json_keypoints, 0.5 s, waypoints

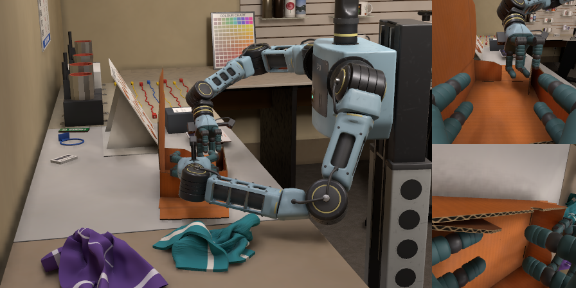R 401 -92 59, -12 70 -71, -13 70 71, 37, tips 18 -27 111, 19 26 111, -19 26 111, -19 -27 111. L 450 34 93, -1 -100 -4, -100 1 0, 72, tips 19 44 131, 19 -44 131, -19 -45 131, -19 44 131. Base. Camera 458 1659 575, -4 -96 -26, -100 4 -2
{"right": {"points": [416.2, -175.2, 144.3, 404.9, -111.5, 39.2, 397.8, -71.8, 79.5], "thumb": [18.5, -26.7, 111.0], "index": [18.6, 26.5, 111.0], "middle": [-18.6, 26.3, 111.0], "ring": [-18.6, -26.6, 110.9]}, "left": {"points": [451.9, 153.8, 97.0, 404.4, 34.4, 92.9, 496.6, 33.3, 92.7], "thumb": [18.6, 44.3, 130.8], "index": [18.6, -44.1, 131.1], "middle": [-18.6, -44.7, 130.9], "ring": [-18.6, 43.8, 131.1]}, "base": [0.0, 0.0, 0.000]}

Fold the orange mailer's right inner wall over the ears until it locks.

{"right": {"points": [424.5, -254.6, 144.5, 423.8, -190.8, 39.0, 424.0, -150.5, 78.6], "thumb": [18.5, -26.3, 111.2], "index": [18.6, 27.0, 110.8], "middle": [-18.6, 26.4, 111.3], "ring": [-18.6, -27.1, 110.9]}, "left": {"points": [452.9, 152.9, 88.3, 404.9, 33.5, 86.0, 497.6, 32.3, 86.0], "thumb": [18.6, 44.6, 130.8], "index": [18.6, -44.0, 130.5], "middle": [-18.6, -46.0, 130.2], "ring": [-18.6, 45.3, 131.1]}}
